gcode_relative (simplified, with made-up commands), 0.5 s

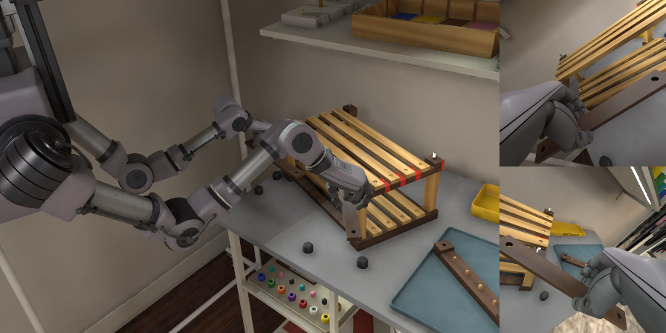R 639 -234 246, 5 2 -100, 88 -48 4, 26, tips 14 26 124, 22 67 125, 5 67 125, -12 43 55, -28 40 51. L 636 202 160, 7 -3 -100, -98 -17 -6, 26, tips 14 -26 124, 22 -67 125, 5 -67 125, -12 -43 55, -28 -40 51. Base. Camera 137 -962 924, 29 79 -54, 91 -41 -11

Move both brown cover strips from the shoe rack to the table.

T1 G91 G1 X3.5 Y39.1 Z-109.6 A0.0 B0.3 C15.9 S11.7
T2 G91 G1 X3.7 Y-14.2 Z-64.6 A0.1 B-0.2 C-5.4 S11.4
T2 M100 (thumb) 1.6 -0.1 -0.1
